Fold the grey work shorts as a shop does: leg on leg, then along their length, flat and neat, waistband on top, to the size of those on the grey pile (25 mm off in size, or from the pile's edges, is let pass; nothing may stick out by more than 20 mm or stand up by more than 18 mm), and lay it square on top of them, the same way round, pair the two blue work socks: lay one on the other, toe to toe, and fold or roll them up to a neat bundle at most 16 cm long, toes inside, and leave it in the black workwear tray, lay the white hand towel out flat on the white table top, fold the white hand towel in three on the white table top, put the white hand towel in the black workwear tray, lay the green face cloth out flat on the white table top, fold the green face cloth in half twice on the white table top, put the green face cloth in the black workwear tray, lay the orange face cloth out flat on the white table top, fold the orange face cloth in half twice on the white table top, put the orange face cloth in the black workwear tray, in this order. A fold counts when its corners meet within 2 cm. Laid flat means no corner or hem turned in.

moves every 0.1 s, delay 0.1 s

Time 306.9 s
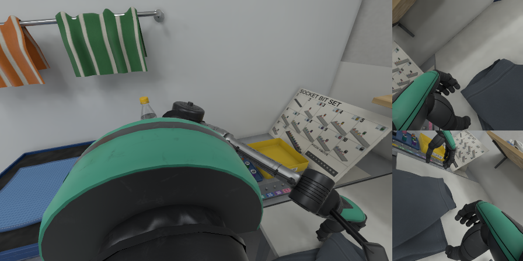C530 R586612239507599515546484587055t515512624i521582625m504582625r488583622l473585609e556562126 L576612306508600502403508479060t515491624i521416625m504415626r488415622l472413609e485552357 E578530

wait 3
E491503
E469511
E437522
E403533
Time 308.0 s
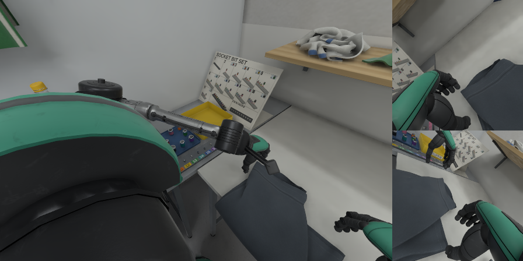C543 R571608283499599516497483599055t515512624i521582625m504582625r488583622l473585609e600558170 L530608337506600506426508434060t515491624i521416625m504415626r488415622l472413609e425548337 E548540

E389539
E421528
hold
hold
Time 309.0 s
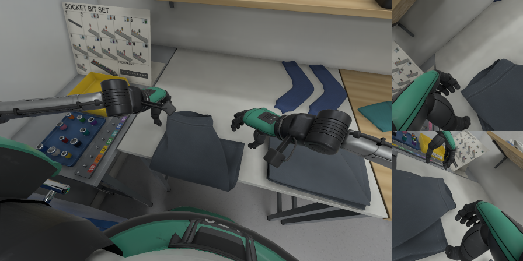C556 R532605317490599513444484581055t515512624i521582625m504582625r488583622l473585609e618554239 L467605340502600508474508404060t515491624i521416625m504415626r488415622l472413609e380545283 E515552

B496490500
R500500499 B493479500
B491469500
B490463500
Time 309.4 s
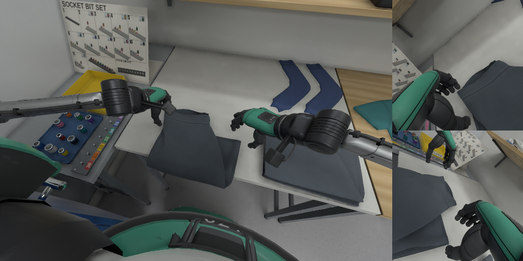C556 R532605317490599513443484581055t515512624i521582625m504582625r488583622l473585609e618554240 L468605340502600508474508404060t515491624i521416625m504415626r488415622l472413609e380545283 E515552

B490464500
B491470500
B494481500
B496492500
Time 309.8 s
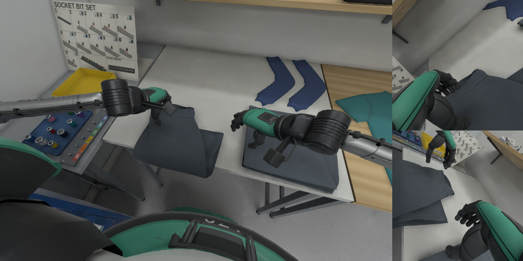C556 R531605317489599513444483581055t515512624i521582625m504582625r488583622l473585609e615555241 L467604340501600508474508404060t515491624i521416625m504415626r488415622l472413609e378545284 E515552

B488498502
B474498504
B460497506
L500495492 B451496507
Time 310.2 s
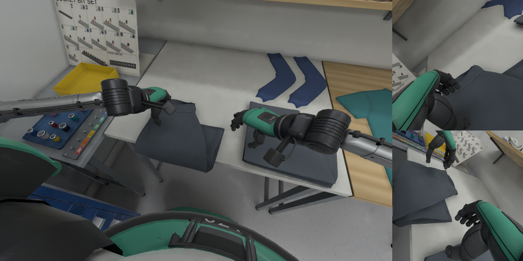C557 R532605316490599512443484581055t515512624i521582625m504582625r488583622l473585609e618554239 L468605339502600507474507404060t515491624i521416625m504415626r488415622l472413609e381545283 E515552

B447496507
B451496507
B460497506
B474498504
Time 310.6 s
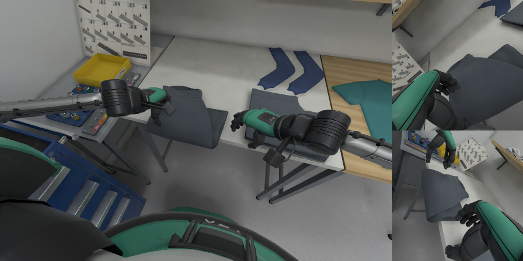C556 R532605318490599514443483581055t515512624i521582625m504582625r488583622l473585609e618555243 L467604341502600509474509404060t515491624i521416625m504415626r488415622l472413609e381545287 E515552

hold
hold
hold
hold
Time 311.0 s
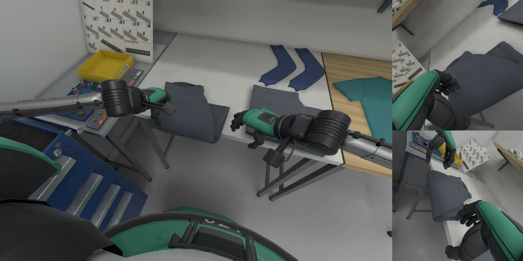C556 R531605317490599513444484581055t515512624i521582625m504582625r488583622l473585609e617555239 L467605340502600508474508404060t515491624i521416625m504415626r488415622l472413609e380545283 E515552

hold
hold
hold
hold
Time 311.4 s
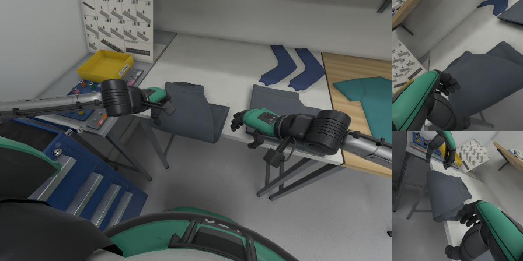C556 R532605317490599513443483581055t515512624i521582625m504582625r488583622l473585609e618555240 L467604340502600508474508404060t515491624i521416625m504415626r488415622l472413609e380545284 E515552

hold
R500500500 L500500500
R500500499e499497499 L500500499e501498500
Re498494499 Le501495499
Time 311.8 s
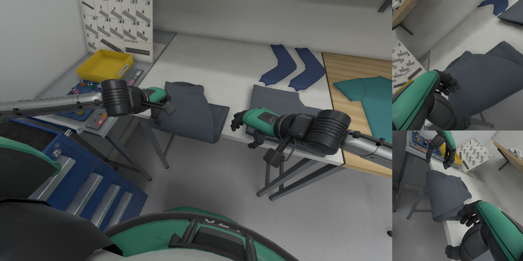C556 R532605317490599513444484581055t515512624i521582625m504582625r488583622l473585609e618555239 L467605340502600508474508404060t515491624i521416625m504415626r488415622l472413609e380545283 E515552

Re497492498 Le502493499
Re497492498 Le502493499
Re496490498 L500501500e502492499
Re496489498 Le503491499
